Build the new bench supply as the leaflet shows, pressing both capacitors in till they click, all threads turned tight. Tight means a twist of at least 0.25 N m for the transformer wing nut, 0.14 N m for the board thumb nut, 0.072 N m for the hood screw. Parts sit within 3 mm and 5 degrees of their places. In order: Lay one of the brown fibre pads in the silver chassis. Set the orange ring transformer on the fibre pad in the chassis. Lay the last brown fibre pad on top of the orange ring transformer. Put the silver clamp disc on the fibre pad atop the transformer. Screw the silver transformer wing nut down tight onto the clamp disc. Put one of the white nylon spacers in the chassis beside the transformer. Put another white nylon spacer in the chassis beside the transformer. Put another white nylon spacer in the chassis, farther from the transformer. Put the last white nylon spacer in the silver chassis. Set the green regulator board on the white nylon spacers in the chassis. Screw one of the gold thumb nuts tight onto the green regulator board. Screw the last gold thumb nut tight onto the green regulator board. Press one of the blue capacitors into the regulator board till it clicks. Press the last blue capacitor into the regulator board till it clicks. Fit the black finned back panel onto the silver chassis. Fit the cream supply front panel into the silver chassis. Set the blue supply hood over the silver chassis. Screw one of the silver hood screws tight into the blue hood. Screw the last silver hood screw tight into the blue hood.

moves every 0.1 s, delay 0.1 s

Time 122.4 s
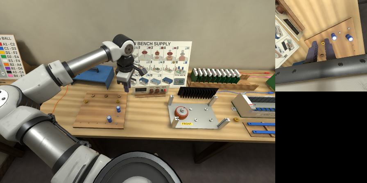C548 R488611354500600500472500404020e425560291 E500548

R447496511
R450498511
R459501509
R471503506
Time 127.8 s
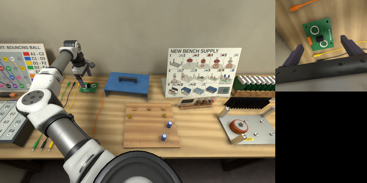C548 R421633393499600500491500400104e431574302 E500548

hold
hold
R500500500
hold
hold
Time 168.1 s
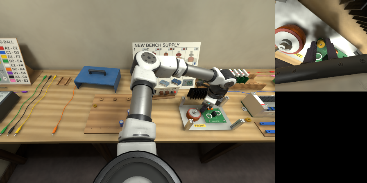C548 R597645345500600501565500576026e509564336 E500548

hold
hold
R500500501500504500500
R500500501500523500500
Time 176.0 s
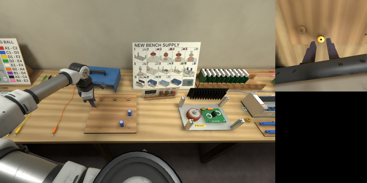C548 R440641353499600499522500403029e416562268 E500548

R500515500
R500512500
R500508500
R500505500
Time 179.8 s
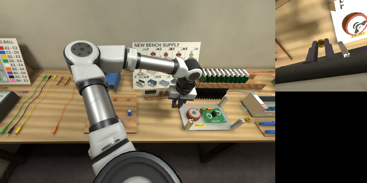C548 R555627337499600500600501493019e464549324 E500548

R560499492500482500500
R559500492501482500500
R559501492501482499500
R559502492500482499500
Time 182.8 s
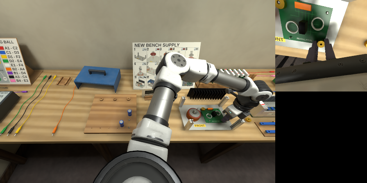C548 R620644327500600501595500531019e532562332 E500548

R500500500500558500500
R500500501500558500500
R500500501500558501500
R500500501500559501500
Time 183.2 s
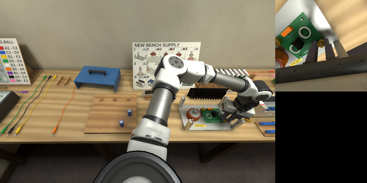C548 R620644327500600501588501452019e531565332 E500548

R501500501500559500500
R501500501500559500500
R501500501500558500500
R501500501500558500500
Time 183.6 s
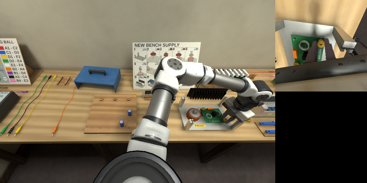C548 R620644327499600501525501403019e531567333 E500548

R501500501500558499500
R501500501500559499500
R501500501500559500500
R501500501500559500500
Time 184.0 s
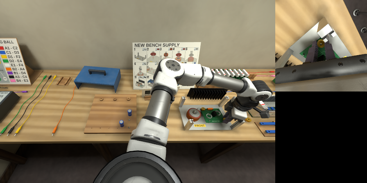C548 R620644327500600501447501415018e530569333 E500548

R501500500500558500500
R501500500500558500500
R501500500500559500500
R501500501500559500500
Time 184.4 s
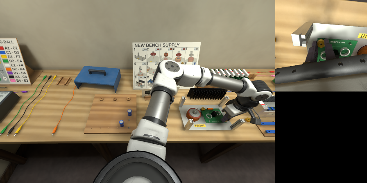C548 R620644327500600501402500480018e530571333 E500548

R500500501500559500500
R500500501500558500500
R500500501500558500500
R500500501500555500510
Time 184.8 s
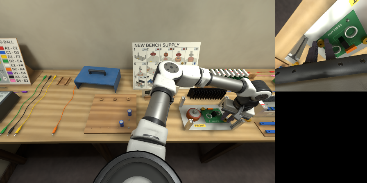C548 R620644327500600501418499557018e530572333 E500548

R500500501500536500507
R500500501500515500500
hold
hold
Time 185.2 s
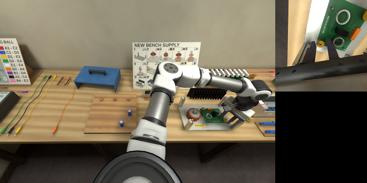C548 R620644328500600501449499586028e530573333 E500548

hold
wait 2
R500500500500477500500
R500500500500455500500
R500500500500442500500
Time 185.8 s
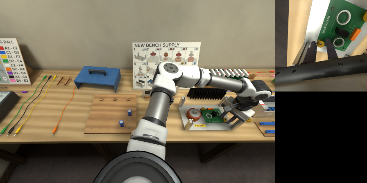C548 R620644328500600501433499574025e530572333 E500548

R500500499500441500500
R500500499500441500500
R500500500500441500500
R500500500500441500500
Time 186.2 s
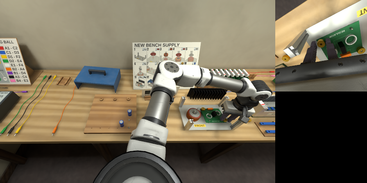C548 R620644327500600501401500513025e530571333 E500548

R500500500500441500500
R500500500500442500500
R500500500500441500500
R500500500500441500500
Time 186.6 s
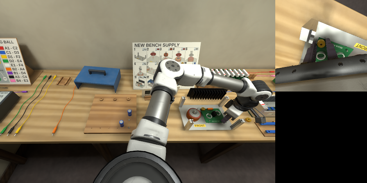C548 R620644327500600501423500437025e530570333 E500548

R500500500500441500500
R500500500500441500500
R500500500501441500500
R500500500501441500500
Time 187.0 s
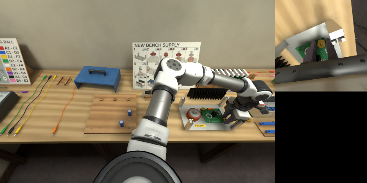C548 R620644327499600501504501400025e531567333 E500548

R500500500500441500500
R500500500500441500500
R500500500500441500500
R500500500500441500500
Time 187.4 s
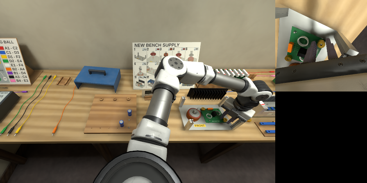C548 R620644327499600501576501435025e532565332 E500548

R500500500500441499500
R500500500500442500500e501496499
R500500500500442500500
R501500500500441500500
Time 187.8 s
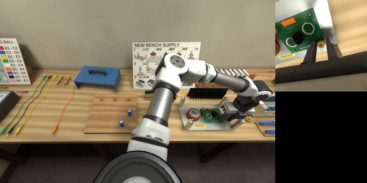C548 R620644327500600501600500500025e532564332 E500548

R500499499500444500500
R500500499500464500500
R500500500500485500500
hold
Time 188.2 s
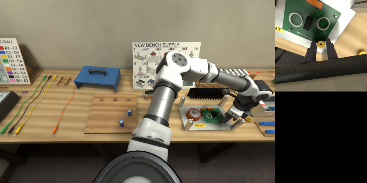C548 R620644327500600501576500565025e532561331 E500548

R500500500500500500474
R500500500
hold
hold
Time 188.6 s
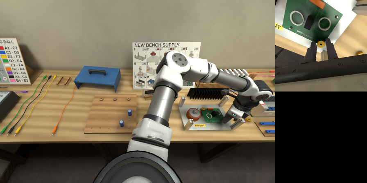C548 R620644327500600501574500567019e532561331 E500548

hold
hold
R500500500500504500500
R500500500500523500500
R500500501500544500500
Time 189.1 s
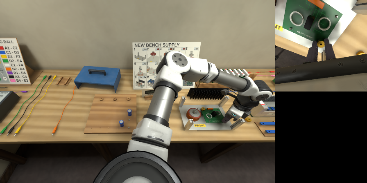C548 R620644327500600501577500564019e532561331 E500548

R500500501500556500500
R500500501500558500500
R501500501500558500500
R501500501500559500500
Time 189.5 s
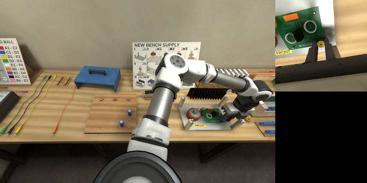C548 R620644327499600501600501493019e532564332 E500548

R501500501500559500500
R501500501500559500500
R501500501500559500500
R501500501500559500500
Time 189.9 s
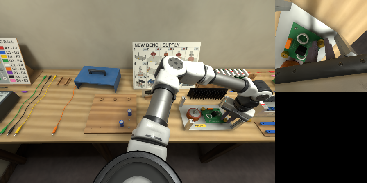C548 R620644327499600501563501422019e531566332 E500548

R501500501500559500500
R501500501500559499500
R501500501500559499500
R501500501500559500500
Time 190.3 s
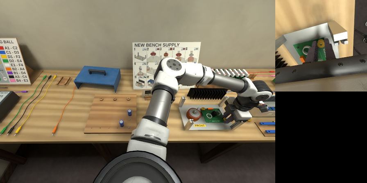C548 R620644327500600501476501403019e531569333 E500548

R501500500500559500500
R501500500500559500500
R501500500500559500500
R501500500500559500500
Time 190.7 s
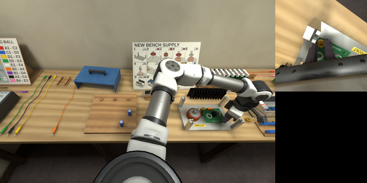C548 R620644327500600501418501442019e530570333 E500548

R501500500500559500500
R501500500500559500500
R501500500500559500500
R501500500500559500500
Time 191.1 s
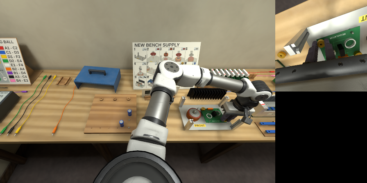C548 R620644327500600501402500520019e530571333 E500548

R501500500500559500500
R500500500500555500510
R500500500500536500507
R500500500500515500500
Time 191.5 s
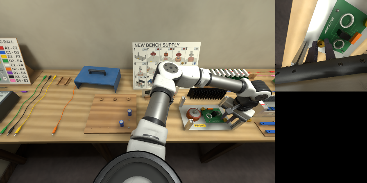C548 R620644327500600501444500583020e530572333 E500548

hold
hold
hold
R500500500500477500500
R500500500500455500500
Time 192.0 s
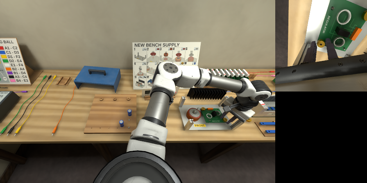C548 R620644327500600501449500586026e530573333 E500548

R500500500500442500500
R500500500500441500500
R500500500500441500500
R500500500500441500500
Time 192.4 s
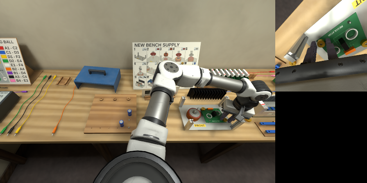C548 R620644327500600501406500533026e530571333 E500548

R500500500500441500500
R500500500500441500500
R500500500500441499500
R500500500500441499500
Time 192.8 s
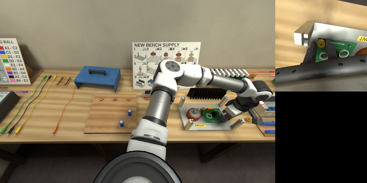C548 R620644327500600502411500453026e530570333 E500548

R500500500500441500500
R500500500500441500500
R500500500500441500500
R500500500500441500500
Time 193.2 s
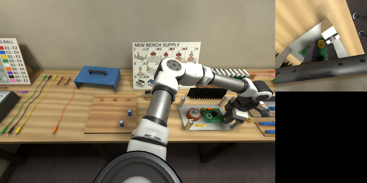C548 R620644327499600502474501404026e531568333 E500548

R500500500500441499500
R500500500500441499500
R500500500500441500500
R500500500500442500500
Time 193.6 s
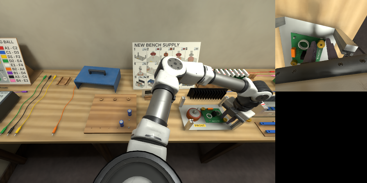C548 R620644327500600501553501415026e531567333 E500548

R500500500500442500500
R500500500500441500500
R500500500500441500500
R500500500500441500500e501496499
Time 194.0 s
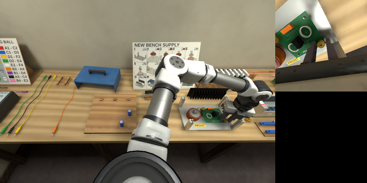C548 R620644327499600501598501480026e532564332 E500548

R500499500500441500500
R500500500500445500500
R500500500500464500500
R500500499500485500500
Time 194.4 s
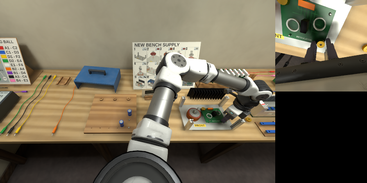C548 R620644327499600501578500562026e532562331 E500548

hold
R500500500500500500474
hold
hold
hold
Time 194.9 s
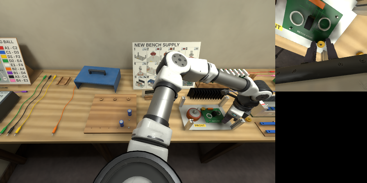C548 R620644327499600501574500567026e532562331 E500548

hold
hold
R501500500500504500500
R501500500500523500500
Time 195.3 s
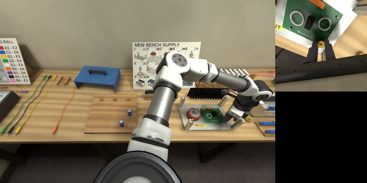C548 R620644327499600501574500567018e532562331 E500548

R500500500500544500500
R500500500500556500500
R500500500500559500500
R501500500500559500500
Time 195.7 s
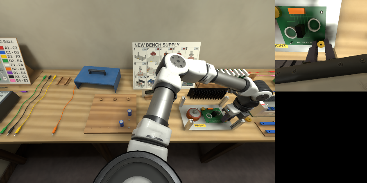C548 R620644327499600501599501514018e532563332 E500548

R501500501500559500500
R501500501500559500500
R501500501500559500500
R501500501500559500500
